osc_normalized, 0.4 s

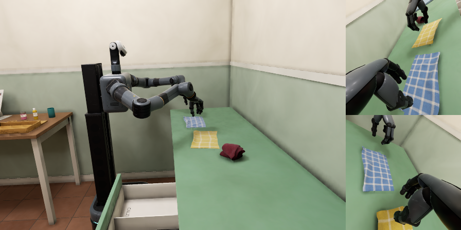R 581 -127 937, 5 2 -100, 71 70 5, 43, tips 17 17 123, 26 77 124, 6 77 124, -13 41 67. L 574 193 934, 5 -2 -100, -67 74 -5, 45, tips 17 -16 124, 26 -77 125, 6 -77 125, -13 -40 67. Base. Camera 366 -1622 1338, 4 96 -26, 100 -5 -4

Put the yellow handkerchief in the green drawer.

[0.098, -0.464, 0.010, -0.038, 0.034, 0.427, 0.09, 0.000, 0.000, 0.000, 0.000, 0.000, 0.000, 0.000, 0.000, 0.000, 0.000, 0.000, 0.000, 0.073, -0.119, 0.010, 0.041, 0.030, -0.429, 0.08, 0.000, 0.000, 0.000, 0.000, 0.000, 0.000, 0.000, 0.000, 0.000, 0.000, 0.000, 0.000, 0.000, 0.000, 0.000]
